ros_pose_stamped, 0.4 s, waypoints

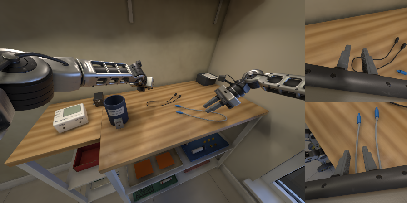R 463 -370 72, 20 59 -78, 95 -32 1, 29. L 667 -87 115, 69 -27 -67, -37 -93 0, 26. Base. Head -12 35. Camera 126 -18 399, 80 -16 -58, -20 -98 0
right_pose: {position: {x: 0.4635, y: -0.3700, z: 0.0721}, orientation: {x: -0.767, y: -0.550, z: -0.270, w: 0.191}}
right_gripper: {position: 0.0289}
left_pose: {position: {x: 0.6673, y: -0.0874, z: 0.1145}, orientation: {x: 0.898, y: -0.174, z: 0.398, w: 0.076}}
left_gripper: {position: 0.0261}
base: {forward: 0.0000, left: 0.0000, turn_left: 0.000}
head: {pan: -0.202, tilt: 0.619}

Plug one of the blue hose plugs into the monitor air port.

right_pose: {position: {x: 0.5045, y: -0.3012, z: 0.0784}, orientation: {x: -0.780, y: -0.493, z: -0.326, w: 0.204}}
left_pose: {position: {x: 0.6385, y: -0.0053, z: 0.1538}, orientation: {x: 0.872, y: -0.292, z: 0.373, w: 0.125}}
left_gripper: {position: 0.0291}
